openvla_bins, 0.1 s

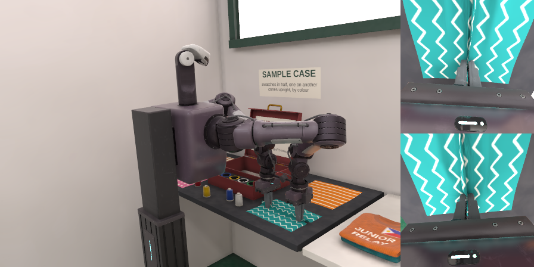R 399 338 1337, 8 97 21, 82 -18 54, 3. L 302 316 1474, 8 97 21, -82 18 -54, 3. Base. Camera 653, -8 -97 -21

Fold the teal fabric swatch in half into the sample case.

128 124 127 128 128 129 13 128 124 127 128 128 128 13 128 128 128
